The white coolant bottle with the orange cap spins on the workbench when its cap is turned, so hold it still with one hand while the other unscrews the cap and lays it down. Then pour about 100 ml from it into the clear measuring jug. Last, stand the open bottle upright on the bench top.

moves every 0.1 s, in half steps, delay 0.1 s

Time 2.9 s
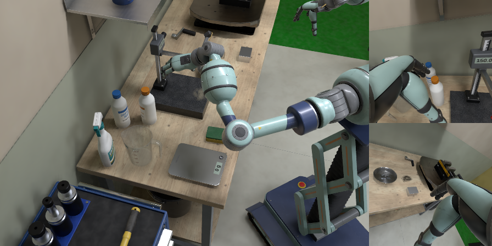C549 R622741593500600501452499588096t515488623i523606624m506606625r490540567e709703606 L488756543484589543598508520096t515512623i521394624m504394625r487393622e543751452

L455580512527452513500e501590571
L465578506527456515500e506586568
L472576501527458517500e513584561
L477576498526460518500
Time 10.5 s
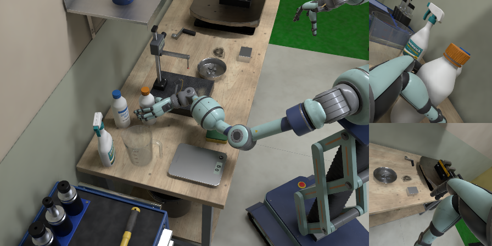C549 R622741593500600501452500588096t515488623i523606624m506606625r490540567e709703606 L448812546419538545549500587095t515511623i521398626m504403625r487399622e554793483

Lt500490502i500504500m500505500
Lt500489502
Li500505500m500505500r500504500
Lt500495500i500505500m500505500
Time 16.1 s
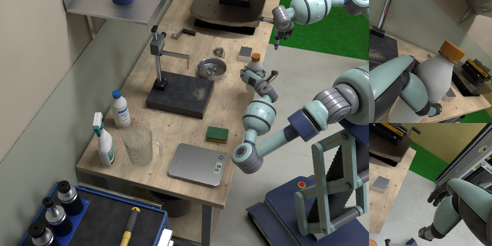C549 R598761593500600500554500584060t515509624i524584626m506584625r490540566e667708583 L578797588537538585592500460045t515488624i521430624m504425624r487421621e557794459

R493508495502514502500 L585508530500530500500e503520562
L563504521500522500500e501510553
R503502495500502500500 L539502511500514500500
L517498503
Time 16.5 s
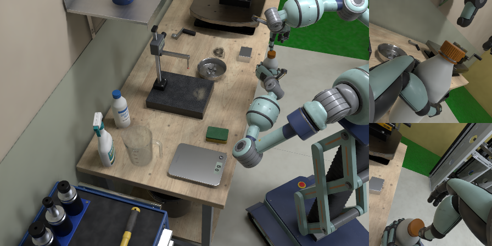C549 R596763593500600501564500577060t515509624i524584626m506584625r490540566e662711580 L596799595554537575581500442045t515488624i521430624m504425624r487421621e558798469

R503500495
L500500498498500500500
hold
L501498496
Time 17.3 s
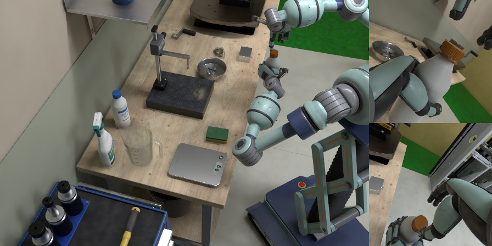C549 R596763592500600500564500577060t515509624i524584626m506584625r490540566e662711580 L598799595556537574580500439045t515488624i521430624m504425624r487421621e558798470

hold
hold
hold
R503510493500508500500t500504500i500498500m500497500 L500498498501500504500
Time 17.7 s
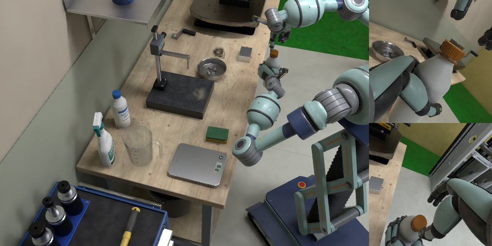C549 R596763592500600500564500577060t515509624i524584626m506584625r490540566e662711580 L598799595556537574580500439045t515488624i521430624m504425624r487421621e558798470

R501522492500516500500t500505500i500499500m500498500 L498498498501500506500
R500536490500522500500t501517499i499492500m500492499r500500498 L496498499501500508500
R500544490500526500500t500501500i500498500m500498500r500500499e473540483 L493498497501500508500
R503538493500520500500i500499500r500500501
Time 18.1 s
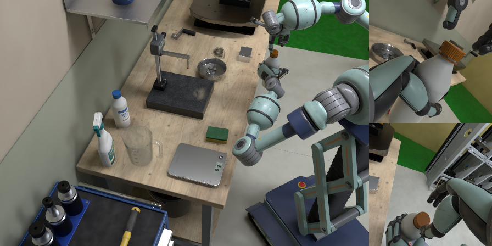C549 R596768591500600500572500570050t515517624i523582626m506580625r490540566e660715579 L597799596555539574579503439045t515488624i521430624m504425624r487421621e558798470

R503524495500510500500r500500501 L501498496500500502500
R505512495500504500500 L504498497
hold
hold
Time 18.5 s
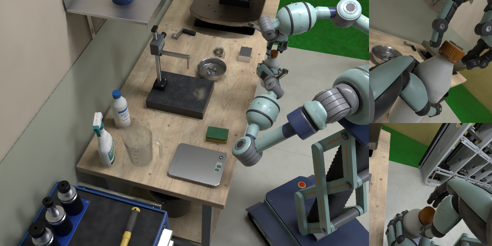C549 R595774591500600500578500562052t515514624i523580626m506580625r490540566e657718578 L597799596554540574579505439045t515488624i521430624m504425624r487421621e558798470

Rt500502500i500498500m500498500
Rt500506500i500495500m500495500
Ri500495500
Rt500505500i500495500m500495500
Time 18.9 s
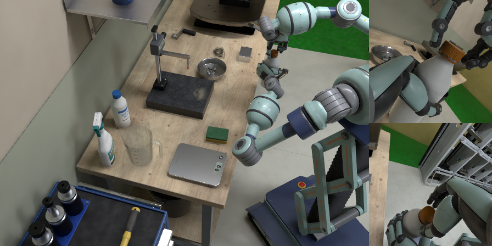C549 R595774591500600500578500562048t515516624i523578626m506578625r490540566e657718578 L597799596554540574579505439045t515488624i521430624m504425624r487421621e558798470

Rt500504500i500494500m500495500
Rt500504500i500494500m500495500
Rt500504500i500494500m500495500
Rt500499500i500494500m500495500
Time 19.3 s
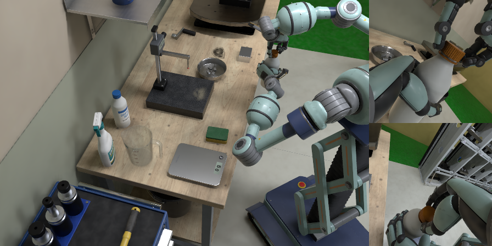C549 R595774591500600500578500562035t515521625i523571626m506571625r490540566e657718578 L597799596554540574579505439045t515488624i521430624m504425624r487421621e558798470

Ri500494500m500495500
Ri500499500m500495500
Rm500495500 Lt500467494i499518496m501509498r502510498
Rt500503500i500497499m500499500
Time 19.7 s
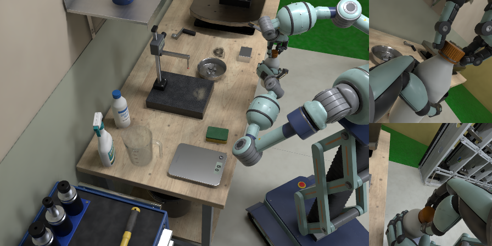C549 R595774591500600500578500562032t515519625i524566626m506565625r490540566e658718578 L597799596554539574579505439045t515488624i521430624m504425624r487421621e558798470

Rt501517496i499490497m500494497r500500498
Rt502531491i498484495m500488494r500500497
Rt503531490i498484495m500487494r500500497
Rt502530491i498483495m499486494r500500497
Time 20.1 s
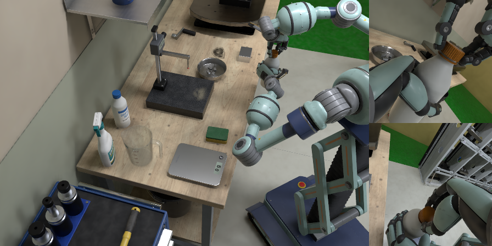C549 R595774591500600500578500562028t515522624i524565625m506564625r490540564e658718578 L597799596554539574579505439045t515487624i520429624m505425625r488421621e558798470

Rt503534489i497481494m499484493r500500497
Rt503538486i496479493m499483492r500500497
Rt504542483i496478491m500482491r500501497
Rt503535487i497481493m500485493r500501497
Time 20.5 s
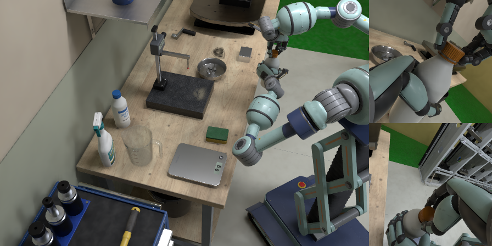C549 R595774591500600500578500562027t515522624i524564626m505563625r490540560e657718578 L597799596554540574579505439045t515488624i520429624m505425625r488421621e558798470

Rt502530490i498483494m500487494r500501497
Rt502532489i498482494m499486494r500501498
Rt503536487i498480493m499484493
Rt504540484i497478492m499482492r500501499 L504498497t502467494i500519495m500509497
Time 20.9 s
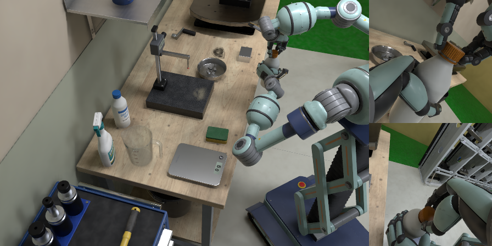C549 R595774591500600500578500562027t515522624i524564626m506563625r490542557e657718578 L597799596554540574579505439045t515487624i520429624m505425625r488421621e558798470

Rt504541483i496477491m500482491r500501499
Rm500482491
hold
R504500497500492500500
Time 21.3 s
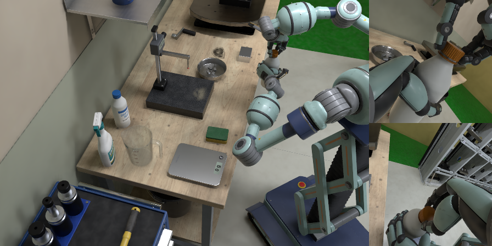C549 R595774591500600500579500562026t516522624i524564626m506563625r490543556e657718578 L597799596554539574579505440045t515488624i521430624m505425625r488421621e558798470

R502500500500476500500t503538485i497478492m500483492e504516511
R500500500500466502500t502531489i498482493m501486493e508518521
R498500500498464502500t501535487i497479492m500485493e508522523
R498498500500462500500t500539484i496477491m500484492 L504496497
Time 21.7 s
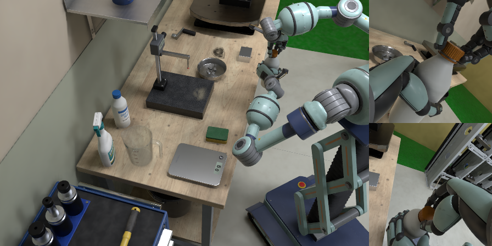C549 R595774591500600500568500573027t518522624i524565626m506562625r490543556e659718581 L597800596554540574580505440045t517487624i521429624m504426624r488421621e558798470

R496500499500462500500t500541482i496476490e509510517
R495498497500470502500t498541483
Rt495541483 Lt497467494i500519496r500509498
Rt493540483i496475490m500487494
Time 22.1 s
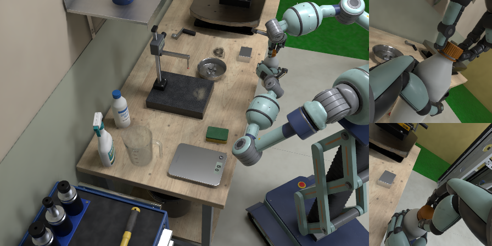C549 R594774592500600500548499588025t523523624i524566626m506560624r490543556e663718585 L596799596554539574580504440045t519487624i520429624m504426624r488422621e558798470

Lt495467494
hold
R500500498500488500500t491540483
R496500499498474500500 Lt494467494
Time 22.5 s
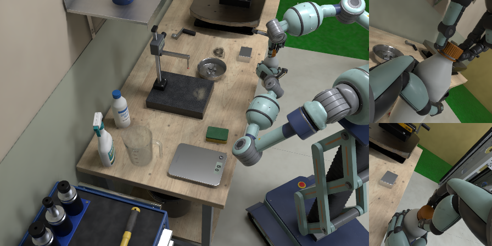C549 R594774592500600501548499588025t523523624i522566626m506560624r490543556e663718585 L596799596554539575580503440045t519487624i520428624m504426624r487422621e558798470

R493498497498464502500e509510519
R493498495500460502500t489540483e512520524
R493500495500468502500 Lt493467493i501519496
Rt486540483i500474490
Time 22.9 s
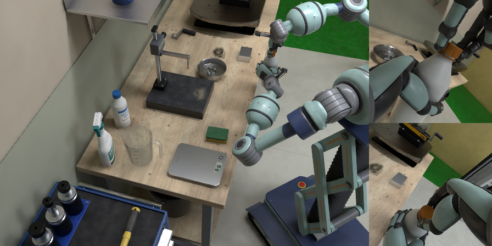C549 R593774592501600501527499596025t524523624i521566626m506560624r490543556e666718589 L596799596554539575581503441045t519487624i519428624m504426624r487422621e558798470

R495498495t485541482m500488495 Lt492468493
hold
Ri494478491 Lt491468493
R497498494498486502500i494479492m500486493
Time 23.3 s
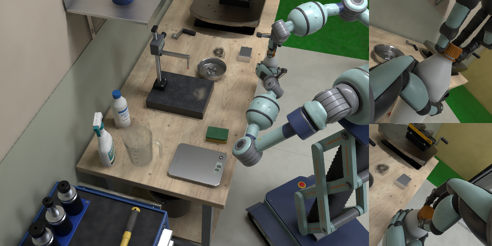C549 R593774592501600501522499597025t521523624i527564626m506561624r490543556e667718589 L595799596554539575581503441045t518487624i519428624m504426624r487422621e558798470

R493498495498472502500t496538484m499479491 Li501520495r502510498
R495498495500474500500t513534488i495484494m499475489e506514513
R499496494500486500500t521534489i496490495
Rt524535488i496490495
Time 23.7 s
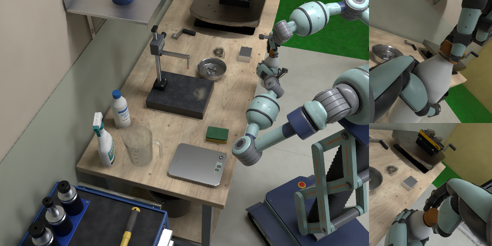C549 R592774592500600501508499600019t493527620i525555623m508566625r490543556e668718591 L596799596554539574580503440044t513487623i521429624m504426624r488421621e558797470

Rt527536488m493478490
Rt528536487i497489495 Lt498468494i499518496r501510499
R503496495496492501500t529532490i497491496m494482493
R511498496496478501500t527529492i497491497m498484494
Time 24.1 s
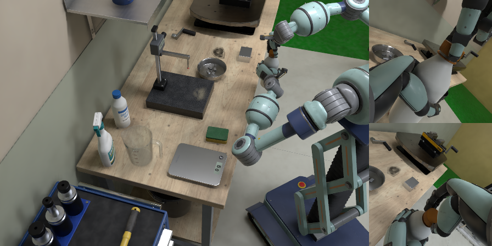C549 R592774592500600502506498600022t498525621i524558624m508566625r490543556e669718591 L596799596555539574579503439044t513487623i521429624m505426624r488420621e557797470

R515498495498468500500t522527492i497490496m499486494 L508498497
R516498497500464500500t514526492m500487495e530514531
R509496496498450500500t506519495i497488496m500491497e538532542
R504496497498426500500t501518496i497487496e552538552 Lt500468494
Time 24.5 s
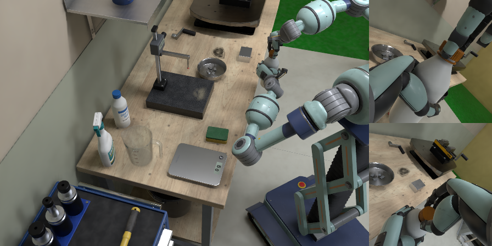C549 R594774591500600501484499599027t519522624i525565626m505564625r490543556e675718597 L597799596555539574579504439044t513487623i520429624m505426624r488420621e558797470

R500496498498410500500
R499498496498404500500t498517496i498488496m501495498
R501498494500406502500t497514497i498490497m501497499
R501498492500412502500t497516497 Lt502468494r500510498
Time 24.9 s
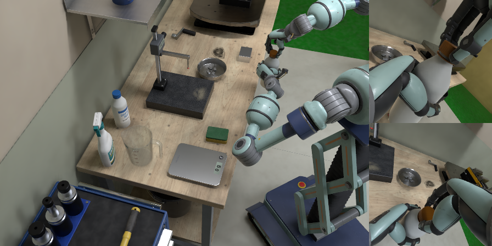C549 R594774591501600500429500570028t520521625i525564626m505562625r490543556e688723607 L597799596554539574579505439044t513487623i520429624m505426624r488420621e558798470

R501496492498418500500t498517496i498490497m500496498
R501498494498422500500t499515497
R501498496500424500500t500514497i498491497m500496498
R501498496500444500500t500507499i499496499m500498500
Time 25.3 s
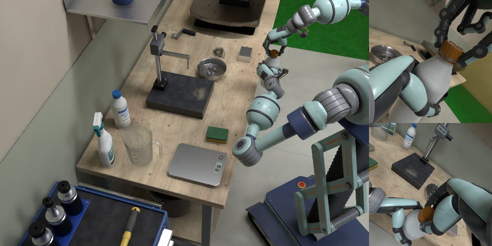C549 R594774591500600500401500514028t517521625i524564626m505563625r490543556e697729612 L597799596554539574579505439044t513487623i520429624m505426624r488420621e558798470

Rt499500500i500501500m500500501 Lt503467494
R503498493500494500500t500499500m500501500
Ri500501500
Rt500499500i500501500m500501500
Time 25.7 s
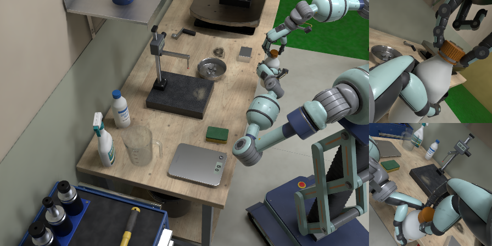C549 R593774591500600500401500489031t517519625i524565626m505564626r490543556e698733613 L597799596554539574579505439044t513487623i520429624m505426624r487420621e558798470

Ri500502500m500502500
Rt500495500i500505500m500506500r500500501 Lt504467494
R502498498t499494500i500510500m501512500r500499505
Rt498496500i499509500
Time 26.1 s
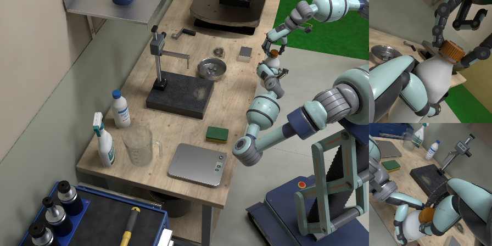C549 R594774591500600500401500489036t517517625i525568626m505567625r490543556e698733613 L597799596554539574579505439044t514487623i520429624m505426624r487420621e558798470

Rt498500500r500499505
Rt499502500r500499505
Rt499503500r500499505
R503498495500520500500r500499503
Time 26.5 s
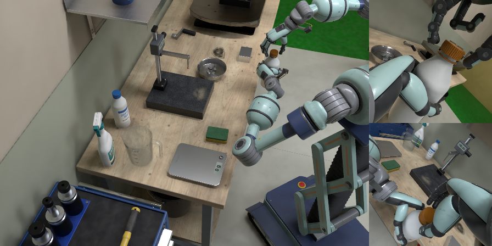C549 R594773591500600500401500489048t516514625i524577626m506577625r490541563e698733613 L597799596554540574579505439045t515487623i520429624m505426624r487421621e558798470

R503500495500550500500e491494496
R505498495500570500500e484492493
R505498495502578500500
R505496495502582500500
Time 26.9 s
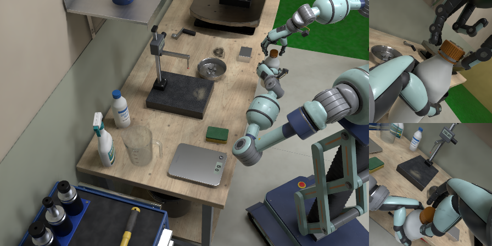C549 R594774591500600500402500521046t515516625i524577626m506578625r490540566e697730612 L597799596554540574579505439045t515487623i520429624m505426624r487421621e558798470

R503498495500588500500
R501498496500594500500
R501498496500598500500
R501498496502598498500
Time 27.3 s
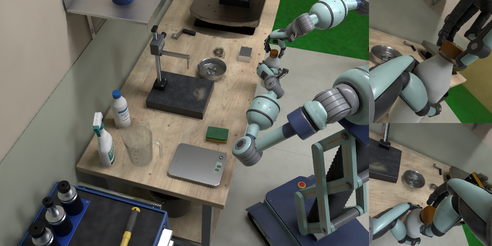C549 R594774591500600500436500577046t515516625i524577626m506578625r490540566e687723606 L597799596554540574579505439045t515487623i520429624m505426624r487421621e558798470

R501500496502596498500
R503500495500596498500
R503500495500598498500
R503500495500598500500e434518439
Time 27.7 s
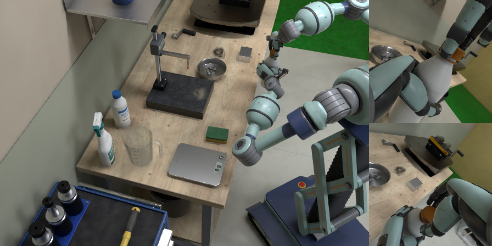C549 R594773591500600500504500600046t515516625i524577626m506578625r490540566e671722595 L597799596554540574579505439045t515487623i520429624m505426624r487421621e558798470

R503500495500596500500e439498430
R505500495502594498500e442482417
R505496495502566500500e458488434
R503494495500528502500
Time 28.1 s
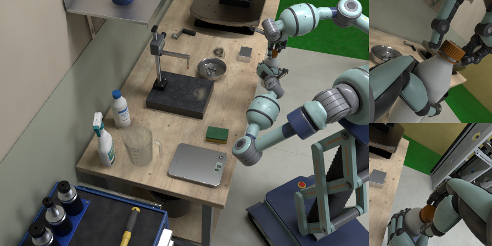C549 R595774591501600500570500571046t515516625i524577626m506578625r490540566e659720580 L597799596554540574579505439045t515487623i520429624m505426624r487421621e558798470

hold
Lt504467494
hold
hold
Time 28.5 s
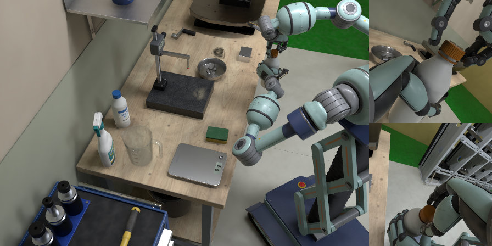C549 R594773591500600500579500562046t515516625i524577626m506578625r490540566e657718577 L597799596554540574579505439045t515487623i520429624m505426624r487421621e558798470

hold
R505500495
hold
hold
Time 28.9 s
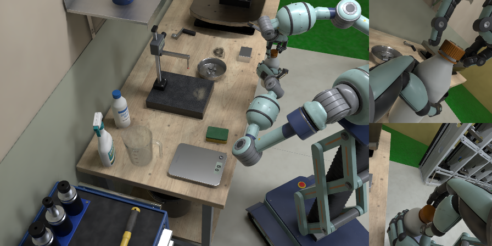C549 R594774590500600500578500562046t515516625i524577626m506578625r490540566e657718577 L597799596554539574579505439045t516487623i520429624m505426624r487421621e558798470

hold
hold
Rt500503500i500497500m500497500
Rt500506500i500494500m500495500
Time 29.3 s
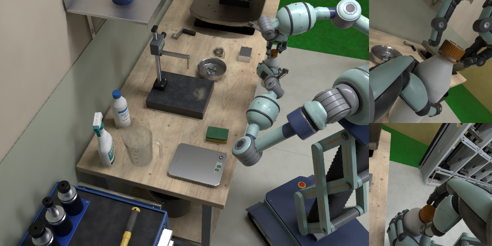C549 R594774591500600500578500562046t515516625i524577626m506578625r490540566e657718577 L597799596554540574579505439045t516487623i520429624m505426624r487421621e558798470

Ri500494500m500495500
Rt500505500i500494500m500495500
Rt500505500i500494500m500495500
Rt500505500i500498500m500495500
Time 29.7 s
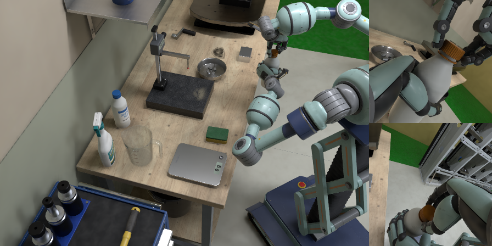C549 R594774591500600500578500562034t515522625i524571626m506572625r490540566e657718577 L597799596554540574579505439045t516487623i520429624m505426624r487421621e558798470

Rt500501500m500495500
Rt500503499i500497499m500499500
Rt501510497i499493498m500497498
Rt501516496i499491498m500495498r500500497 Lt502467494i500518497m499509497r501510498
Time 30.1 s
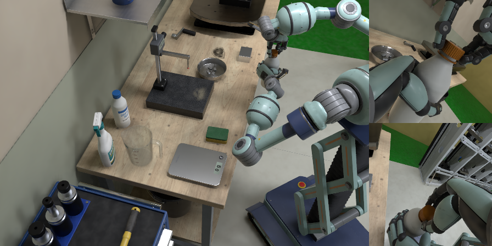C549 R594774591500600500578500562031t515523625i524570626m506568626r490540566e657718577 L597799596554539574579505439045t516487623i520429624m505426624r487421621e558798470

R503500495500488500500t501516496i499491498m500494498
R501500496500452500500r500500497e516518532
R501496496500418500500i499490498m500493498r500500497
R504496497500404502500e547494559
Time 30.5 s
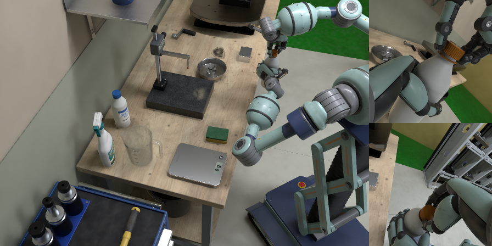C549 R594774591500600500573500569028t515525624i524569626m506568625r490540563e659718580 L597799596554539574579505439045t516487623i520429625m504426624r487421621e558798470

R504496497498404502500t501517495i498489497m500492497r500500497e555512567
R503496495498404500500t501519495i498488497m500491497r500501497
R501498496500404500500t502520495e563526566
R501496494500404502500r500501498e567538567 Lt500467494i501519496
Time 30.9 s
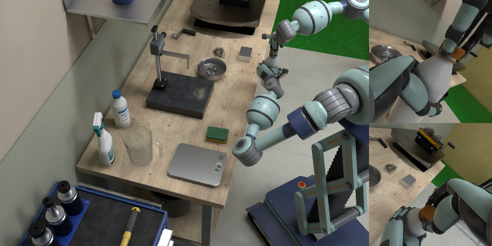C549 R594774591500600500501500600028t515525624i524569626m506568625r490541559e672717594 L597799596554539574579505439045t516487623i520429625m504426624r488421621e558798470

R501498496498404500500r500501498
R503496495498404500500t502516496i499490497m500493497
R503496495498404500500t502514497i499491498m500494498r500501499
R501498496498408500500
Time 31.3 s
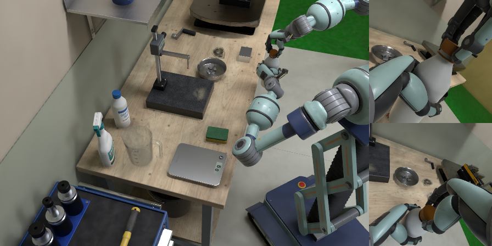C549 R594773591501600500441500580028t515525624i524568626m506568625r490542556e687722606 L597799596554539574579505439045t515487623i521429625m504426624r488421621e558798470

R501498496498414502500t502516496
R501498496500420502500t502515496i499492498
R501498496500424500500
R501494496498436500500t502517496i499491498m500493498
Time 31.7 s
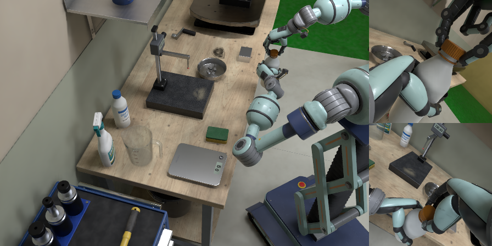C549 R594773591500600501402500518028t515525625i524568626m506567625r490543556e698728612 L597799596554539575579505439045t514488623i522429624m504426624r488421621e558798470

R501486496498466502500t503518496
R501480496t503520494i498490497m500492497
R503472495t503521494i498489497 Lt503467494i499518496r500510499
R503472493
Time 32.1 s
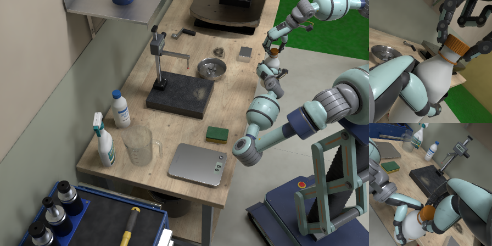C549 R594771591499600500401499489028t514525625i524568626m506567625r490543556e699732613 L597799596554539574579505439045t514488623i522429624m504426624r488421621e558798470

R503484495502500498500
hold
R502498498500500500500
hold
